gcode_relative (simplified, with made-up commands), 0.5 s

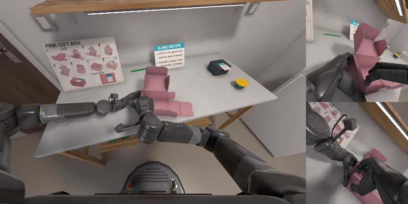R 415 61 880, 41 9 -91, 89 16 42, 39, tips 15 19 124, 21 72 125, 4 75 126, -13 75 122, -27 77 110. L 480 58 843, -5 -87 -48, -100 6 -1, 96, tips 15 38 106, 21 -126 110, 4 -120 119, -12 -118 116, -28 -112 97. Base. Head 0 48. Camera 109 1 1331, 61 0 -79, 0 -100 0

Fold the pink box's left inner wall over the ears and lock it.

T1 G91 G1 X0.0 Y0.0 Z0.0 A0.0 B0.0 C0.0 S23.9
T1 M100 (index) 0.1 2.3 0.3
T2 G91 G1 X-1.2 Y0.3 Z0.3
T2 M100 (thumb) 0.2 -1.6 0.0
T2 M100 (index) -0.1 -5.4 -4.8
T2 M100 (middle) 0.9 -13.8 -14.5
T2 M100 (ring) -0.1 -13.1 -11.6
T2 M100 (little) -2.8 -12.2 -13.1
